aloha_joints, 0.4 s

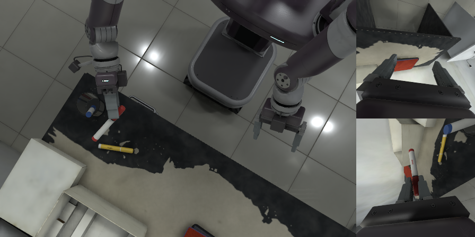R joints 21 25 31 95 -75 -46 -60, 573 -218 231, 71 47 -52, -41 -32 -85, 19. L joints -16 0 34 126 80 -31 -66, 407 206 225, 51 39 -77, -16 92 35, 94. Torso joints 684. Camera 559 -17 1004, -8 -5 -100, -52 86 0
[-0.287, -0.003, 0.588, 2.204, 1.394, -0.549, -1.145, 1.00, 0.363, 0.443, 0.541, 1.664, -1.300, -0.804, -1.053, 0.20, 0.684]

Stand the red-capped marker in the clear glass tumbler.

[-0.288, -0.002, 0.587, 2.204, 1.395, -0.550, -1.145, 1.00, 0.495, 0.497, 0.370, 1.700, -1.494, -0.830, -0.341, 0.00, 0.684]
